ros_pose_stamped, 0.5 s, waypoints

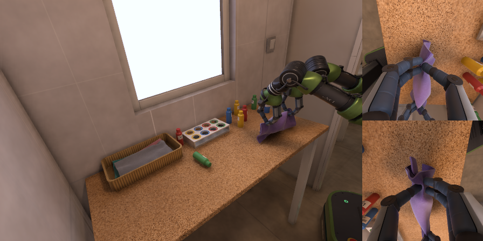R 521 26 91, 3 -1 -100, -90 44 -3, 3, tips 0 -10 143, 12 10 145, -12 11 145. L 594 180 106, 3 -1 -100, 90 -43 3, 0, tips 0 6 142, 12 -9 145, -12 -8 145. Base. Camera 504 949 517, 53 -72 -45, -84 -53 -13
right_pose: {position: {x: 0.5207, y: 0.0264, z: 0.0909}, orientation: {x: -0.531, y: 0.847, z: -0.013, w: 0.010}}
right_gripper: {position: 0.0030}
right_thumb: {thumb_x: 0.0000, thumb_y: -0.0095, thumb_z: 0.1428}
right_index: {index_x: 0.0115, index_y: 0.0096, index_z: 0.1446}
right_middle: {middle_x: -0.0115, middle_y: 0.0114, middle_z: 0.1452}
left_pose: {position: {x: 0.5937, y: 0.1797, z: 0.1060}, orientation: {x: 0.845, y: 0.535, z: 0.009, w: 0.013}}
left_gripper: {position: 0.0000}
left_thumb: {thumb_x: 0.0000, thumb_y: 0.0058, thumb_z: 0.1418}
left_index: {index_x: 0.0115, index_y: -0.0086, index_z: 0.1448}
left_middle: {middle_x: -0.0115, middle_y: -0.0081, middle_z: 0.1449}
base: {forward: 0.0000, left: 0.0000, turn_left: 0.000}

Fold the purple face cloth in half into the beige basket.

right_pose: {position: {x: 0.5108, y: 0.0141, z: 0.1259}, orientation: {x: -0.535, y: 0.845, z: 0.001, w: 0.002}}
right_gripper: {position: 0.0000}
right_thumb: {thumb_x: 0.0000, thumb_y: 0.0055, thumb_z: 0.1352}
right_index: {index_x: 0.0115, index_y: -0.0012, index_z: 0.1403}
right_middle: {middle_x: -0.0115, middle_y: -0.0014, middle_z: 0.1397}
left_pose: {position: {x: 0.5852, y: 0.1744, z: 0.1310}, orientation: {x: 0.845, y: 0.535, z: 0.015, w: 0.023}}
left_thumb: {thumb_x: 0.0000, thumb_y: -0.0027, thumb_z: 0.1376}
left_index: {index_x: 0.0115, index_y: -0.0003, index_z: 0.1415}
left_middle: {middle_x: -0.0115, middle_y: 0.0003, middle_z: 0.1413}
base: {forward: 0.0002, left: 0.0002, turn_left: 0.000}
